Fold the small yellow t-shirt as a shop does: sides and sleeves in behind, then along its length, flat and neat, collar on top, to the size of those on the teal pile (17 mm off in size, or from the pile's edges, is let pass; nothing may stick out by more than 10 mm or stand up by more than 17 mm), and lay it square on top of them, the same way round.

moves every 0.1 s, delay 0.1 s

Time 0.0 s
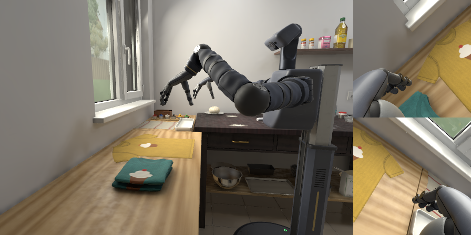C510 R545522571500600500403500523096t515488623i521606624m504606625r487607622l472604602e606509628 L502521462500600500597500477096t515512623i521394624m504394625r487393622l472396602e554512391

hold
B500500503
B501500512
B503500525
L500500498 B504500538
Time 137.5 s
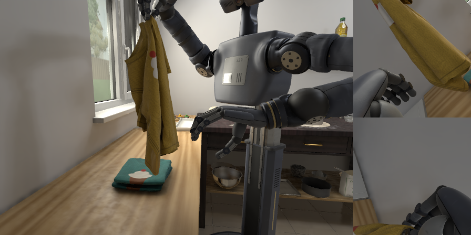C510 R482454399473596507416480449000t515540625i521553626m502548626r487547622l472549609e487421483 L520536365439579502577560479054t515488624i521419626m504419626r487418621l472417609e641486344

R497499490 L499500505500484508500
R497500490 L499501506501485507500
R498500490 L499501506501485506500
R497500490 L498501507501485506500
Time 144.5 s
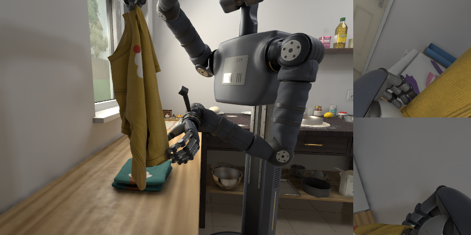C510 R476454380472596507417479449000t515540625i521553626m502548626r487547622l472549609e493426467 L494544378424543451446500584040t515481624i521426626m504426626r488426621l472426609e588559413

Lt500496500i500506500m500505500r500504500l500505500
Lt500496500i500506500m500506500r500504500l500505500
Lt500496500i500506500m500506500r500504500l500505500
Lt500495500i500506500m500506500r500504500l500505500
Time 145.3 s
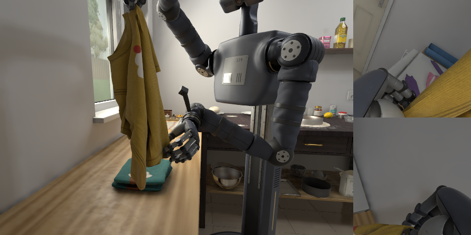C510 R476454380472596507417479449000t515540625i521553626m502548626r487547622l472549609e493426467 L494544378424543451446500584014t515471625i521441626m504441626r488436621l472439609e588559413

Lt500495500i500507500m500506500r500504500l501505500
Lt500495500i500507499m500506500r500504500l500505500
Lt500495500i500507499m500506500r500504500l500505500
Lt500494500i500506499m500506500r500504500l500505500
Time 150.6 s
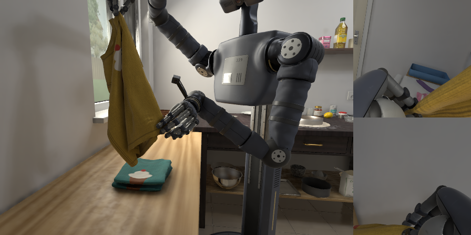C510 R457449411469595505417476449000t515540625i521553626m502548626r487547622l472549609e478424501 L491527378430551450464536586000t515463625i521450626m505451626r487453622l472451609e580557405

R486503525 L497484500493504493500e492496488
R486504525500500501500 L498484500493504493500
R487506524e495505526 L498484499493504493500
R488507523e496506525 L498485500493504492500
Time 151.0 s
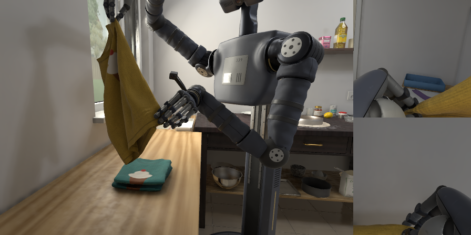C510 R450451422468594504418474449000t515540625i521553626m502548626r487547622l472549609e475427512 L490520378432553449474547584000t515463625i521450626m505451626r487453622l472451609e577555400

R489507523499501501500e496508524 L498485500493503492500
R489508522e496509524 L497485500494503493500
R489509521 L497484500494504493500
R490510520500500501500 L497484500493504493500
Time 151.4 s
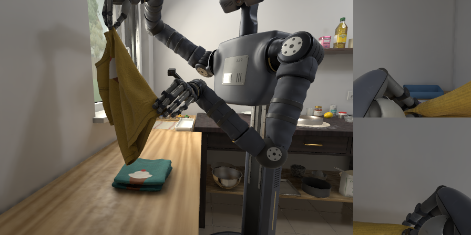C510 R446454431467594504418473450000t515540625i521553626m502548626r487547622l472549609e473431522 L489514378436555447484558580000t515463625i521450626m505451626r487453622l472451609e573553397

R491512519 L498484500493504493500
R492512519499500501500 L498484500493504493500
R492512518 L498485500493504493500
R493513517500500501500 L498484500493504493500
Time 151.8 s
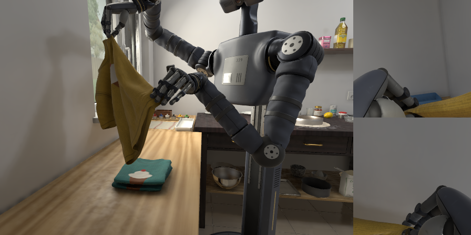C510 R442459439465594503418471450000t515540625i521553626m502548626r487547622l472549609e472436531 L488507378439557445495567574000t515463625i521450626m505451626r487453622l472451609e569551393

R494514516500500501500 L498485500494504492500
R495515515 L498485499494503493500
R495515513499500501500 L497485499493504493500
R496516513e501509515 L497484500493504493500
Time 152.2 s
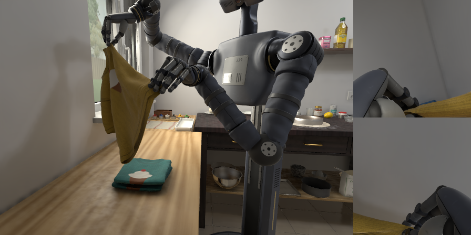C510 R439465446464593502418470450000t515540625i521553626m502548626r487547622l472549609e471442538 L487501378442558443507574567000t515463624i521450626m505451626r487453622l472451609e565548390

R497516512e502508514 L498484500494504493500
R498516510500500501500e501509512 L498484500494504493500
R498516509 L498485500493504493500
R499516508499500501500 L498486500493503493500
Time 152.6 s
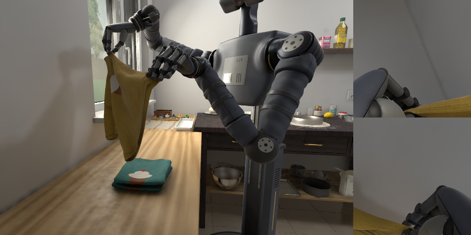C510 R438473451463593502419468451000t515540625i521553626m502548626r487547622l472549609e472446544 L486494378445558440519579559000t515463624i521450626m505451626r487453622l472451609e561544386

R500515506 L498487500494503494500
R500513505 L498487500495503495500
R500512504 L499489500496503495500
R501511503500500501500 L499491500496502495500
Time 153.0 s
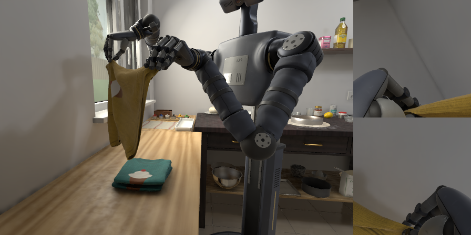C510 R437479454462593501419467451000t515540625i521553626m502548626r487547622l472549609e472449547 L485488378447558438529581551000t515463624i521450626m505451626r487453622l472451609e557541384

R501509502 L499493500497502496500e495492492
R501508502 L499493500497502497500e496493493
R501507502 L499494499498501498500
R501505501 L500496499498501498500
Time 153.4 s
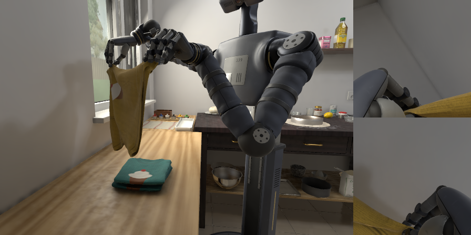C510 R438483455461592501419467451000t515540625i521553626m502548626r487547622l472549609e471451548 L485485378449558436535582546000t515463624i521450626m505451626r487453622l472451609e555538381

L500497500
R501501500
hold
hold
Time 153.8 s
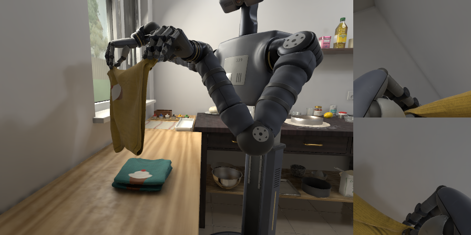C510 R438484455461592501419467451000t515540625i521553626m502548626r487547622l472549609e471451548 L485484378449557436536582545000t515463624i521450626m505451626r487453622l472451609e555537381

hold
hold
R500500500
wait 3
B498500495
B493500484
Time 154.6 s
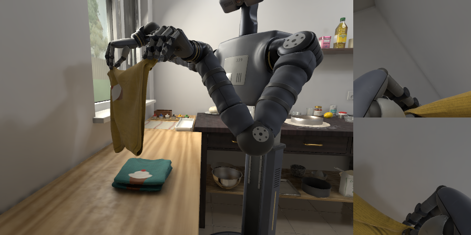C510 R438484455461592501419467451000t515540625i521553626m502548626r487547622l472549609e472452548 L484484378449558436536582545000t515463624i521450626m505451626r487453622l472451609e555537381

R501499501499500501500 B487500470
R502498504 L502498504499501500500 B481501457
B476501447
R502499504500500500500 L502498504 B472502439
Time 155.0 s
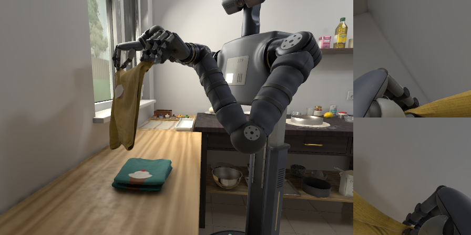C510 R443484477461592505414466461000t515540625i521553626m502548626r487547622l472549609e488452565 L480484394441557443542582539000t515463624i521450626m505451626r487453622l472451609e551537389

L501499501 B470502432
R501499500 B468502427
B466502426
B465502424
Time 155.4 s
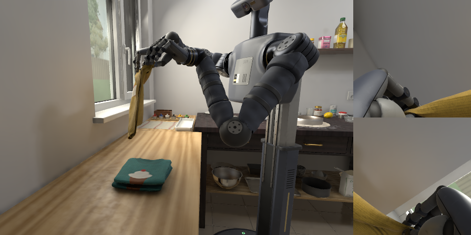C510 R460484513464592513408466480000t515540625i521553626m502548626r487547622l472549609e523452590 L478484424430557457549582529000t515463624i521450626m505451626r487453622l472451609e546537404

B466503424
B468502428
B471502436
B474502444
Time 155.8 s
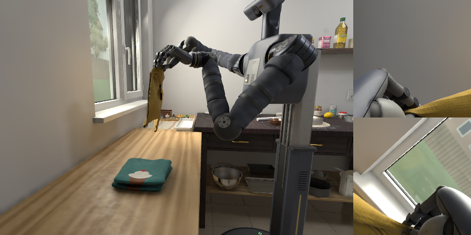C510 R485484545467592521406466501000t515540625i521553626m502548626r487547622l472549609e562452606 L484484455423557473554582518000t515463624i521450626m505451626r487453622l472451609e545537420

B478501452
R499500498 B483501465
B489501476
R498501498 L498501498 B495501488
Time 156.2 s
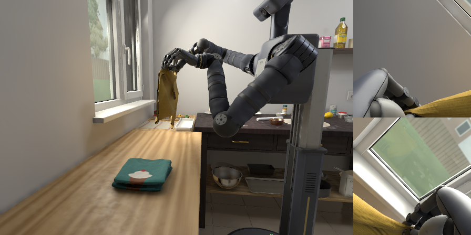C510 R501484560469592524407466512000t515540625i521553626m502548626r487547622l472549609e585452611 L490484470420557482556582512000t515462624i521450626m505451626r487453622l472451609e546537428

R496501498 L497501497
R496501498
hold
hold
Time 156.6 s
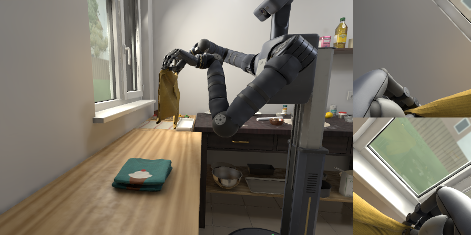C510 R500484559470592525407466512000t515540625i521553626m502548626r487547622l472549609e585452611 L489484469420557482556582512000t515462624i521450626m505451626r487453622l472451609e546537428

hold
hold
hold
hold
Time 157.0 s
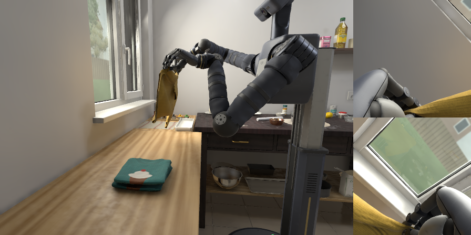C510 R501484560470592525407466512000t515540625i521553626m502548626r487547622l472549609e585452611 L489484470420557482556582512000t515462624i521450626m505451626r487453622l472451609e546537428

hold
B500500500
hold
hold
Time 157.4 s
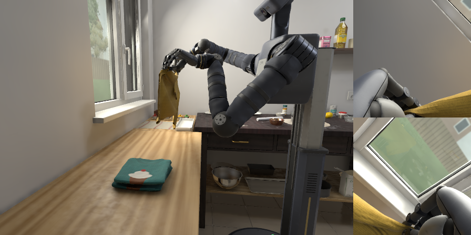C510 R501484560470592525407466512000t515540625i521553626m502548626r487547622l472549609e585452611 L489484470420557482556582512000t515462624i521450626m505451626r487453622l472451609e546537428

hold
hold
hold
hold
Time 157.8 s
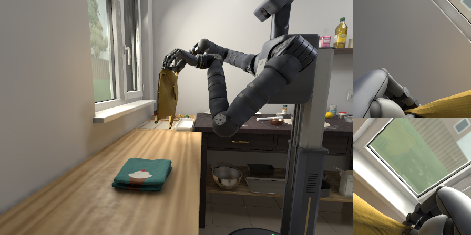C510 R501484560470592525407466512000t515540625i521553626m502548626r487547622l472549609e585452611 L489484470420557482556582512000t515462624i521450626m505451626r487453622l472451609e546537428

hold
hold
hold
hold
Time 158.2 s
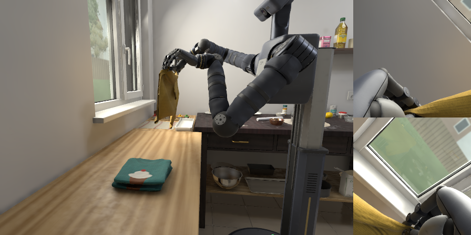C510 R501484560470592525407466512000t515540625i521553626m502548626r487547622l472549609e585452611 L489484470420557482556582512000t515462624i521450626m505451626r487453622l472451609e546537428

hold
hold
hold
hold
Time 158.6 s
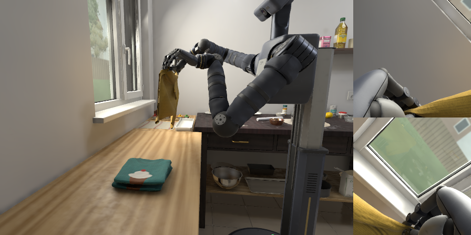C510 R501484560470592525407466512000t515540625i521553626m502548626r487547622l472549609e585452611 L489484470420557482556582512000t515462624i521450626m505451626r487453622l472451609e546537428

hold
hold
hold
hold
